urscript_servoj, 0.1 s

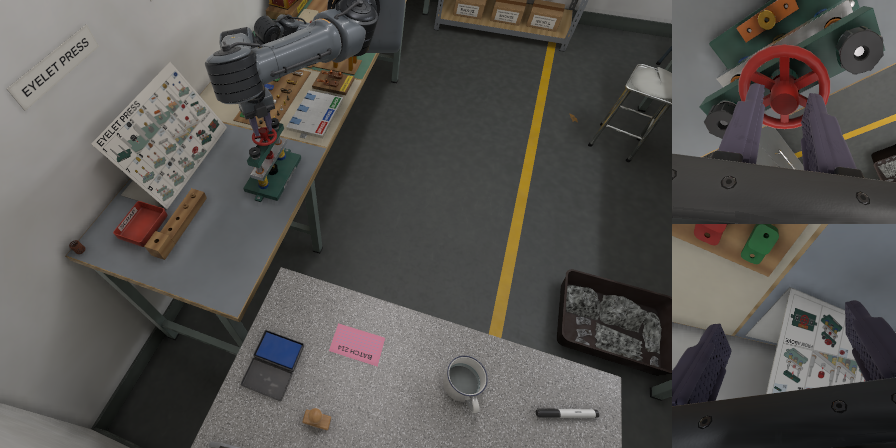R joints -5 3 -22 122 -21 -88 19, 426 -60 967, 44 18 -88, -42 91 -3, 94. L joints 105 51 -120 136 -70 -6 -67, 325 231 1022, 0 0 -100, -85 -53 0, 33. Torso joints 518. Base. Camera 12 1195 1919, 6 -56 -83, -100 -5 -4
servoj([-0.0873, 0.0580, -0.3911, 2.1363, -0.3750, -1.5308, 0.3336]) # right
rq_move(0) # right
servoj([1.8343, 0.8929, -2.0964, 2.3661, -1.2272, -0.1074, -1.1759]) # left
rq_move(166) # left
set_torso([0.518])
set_base([0.000, 0.000, 0.0000])

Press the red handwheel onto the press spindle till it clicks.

servoj([-0.0871, 0.0588, -0.3925, 2.1360, -0.3747, -1.5305, 0.3351]) # right
servoj([1.9281, 0.9451, -2.0463, 2.4053, -1.2953, 0.0067, -1.1749]) # left
set_base([0.000, 0.000, 0.0002])
